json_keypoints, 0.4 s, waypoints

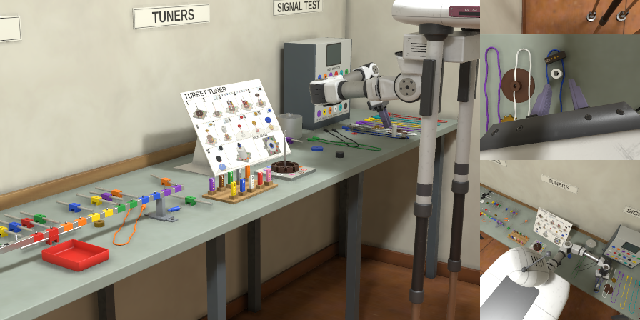R 520 -399 52, -36 -10 -93, -26 97 0, 34. Base. Camera -793 2336 659, 58 -78 -24, -80 -60 -1
{"arm": {"points": [563.7, -387.0, 163.5, 526.9, -424.6, 52.3, 513.1, -372.5, 52.4]}, "base": [0.0, 0.0, 0.000]}

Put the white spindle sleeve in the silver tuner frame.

{"arm": {"points": [541.6, -393.2, 163.3, 504.4, -431.4, 52.5, 490.8, -379.2, 52.2]}, "base": [0.0, -0.5, -0.001]}
